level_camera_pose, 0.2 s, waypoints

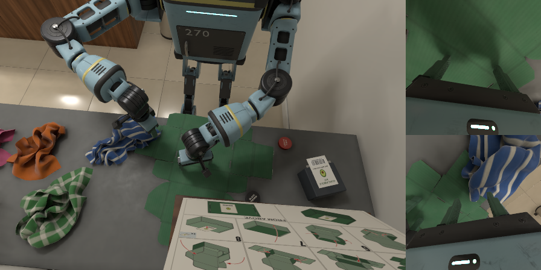R -188 804 418, 4 100 4, -72 0 69, 60. L -4 873 301, 0 100 0, -97 0 -23, 99. Base. Camera 896, 3 90 44, 100 -3 0
R453701355504600504428500569060 L499718325500600500403500477099 B500500500

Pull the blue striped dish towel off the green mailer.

R453703355514599510436501577060 L497715328496600496400496491063
